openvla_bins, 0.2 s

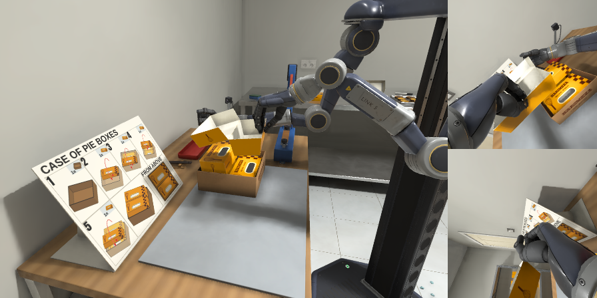R -70 -120 911, -15 -12 -98, -97 22 12, 0, tips 35 65 102, 20 42 64, 6 40 64, -10 37 59, -22 37 55. L 122 -64 786, -24 84 49, 84 43 -32, 0, tips 16 -43 124, 20 -55 126, 4 -51 124, -13 -47 121, -28 -50 110. Base. Camera 514, -2 -92 -39

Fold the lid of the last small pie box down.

128 127 128 128 128 128 0 128 128 128 128 128 128 128 128 128 128 128 128 128 128 128 136 108 159 128 128 128 0 128 128 128 128 128 128 128 128 128 128 128 128 128 128 128 128 128 128
